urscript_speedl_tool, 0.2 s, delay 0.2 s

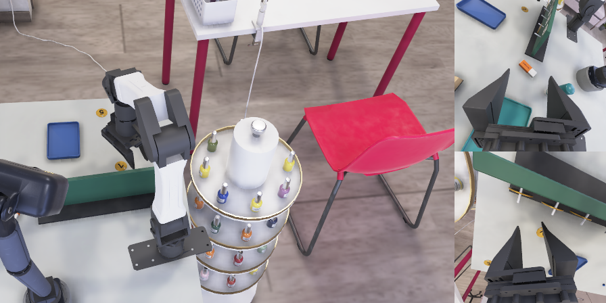R -76 1194 841, 2 100 -7, -70 -3 -72, 42. L -431 1145 688, 79 56 24, 40 -18 -90, 75. Camera 2046, 10 80 60, 99 -13 0

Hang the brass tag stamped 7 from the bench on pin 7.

speedl(in_tool([-0.073, 0.010, 0.035, 0.06, -0.04, -1.10]), a=5) # right
rq_move(113) # right
speedl(in_tool([0.000, 0.000, 0.000, 0.00, 0.00, 0.00]), a=5) # left
rq_move(0) # left
